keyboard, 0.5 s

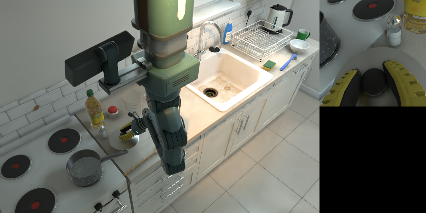R -209 1116 924, -81 59 -2, -2 0 100, 34. Base. Camera 2119, 0 70 72, 100 0 0

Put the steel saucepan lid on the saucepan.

> r4 x9
